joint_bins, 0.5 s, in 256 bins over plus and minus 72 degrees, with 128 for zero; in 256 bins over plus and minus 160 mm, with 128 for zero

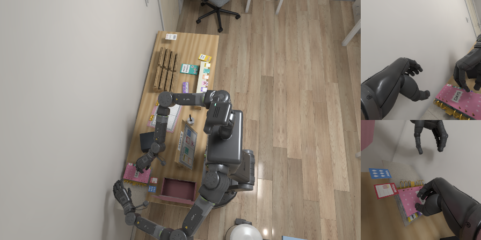R joints 78 7 -118 87 13 -36 96, 466 131 66, 14 23 -96, 76 60 25, 16, tips 15 32 124, 21 63 126, 4 62 125, -12 63 121, -28 65 109. L joints 52 60 -71 77 -9 37 87, 542 259 179, 29 -62 -73, -59 49 -65, 60, tips 15 -9 124, 21 -84 125, 4 -84 125, -12 -85 122, -28 -87 109. Torso joints 377. Base. Camera 88 453 1705, 10 -39 -91, -99 -12 -6

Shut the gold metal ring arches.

127 128 127 127 124 132 126 43 128 128 128 128 128 128 128 128 128 128 128 128 128 128 128 142 112 115 107 105 153 125 159 128 128 128 128 128 128 128 128 128 128 128 128 128 128 128 128 128 128 128
